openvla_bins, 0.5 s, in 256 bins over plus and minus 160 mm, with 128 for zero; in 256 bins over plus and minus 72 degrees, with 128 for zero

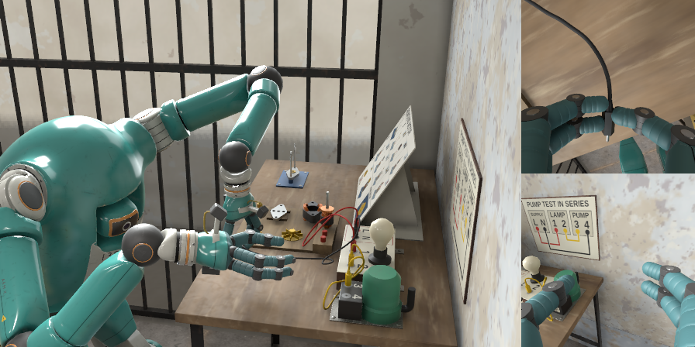R 34 138 1061, 98 8 17, 14 33 -93, 74, tips 0 -46 145, 12 45 147, -12 45 146. L -44 180 1456, 6 92 38, -66 32 -68, 4, tips 0 12 130, 12 -8 131, -12 -10 131. Base. Camera 778, -1 -93 -37

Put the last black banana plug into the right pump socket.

128 128 128 128 128 128 150 128 128 128 128 128 128 128 128 128 128 128 128 128 128 128 0 128 128 128 128 128 128 128 128 128 129 125 126
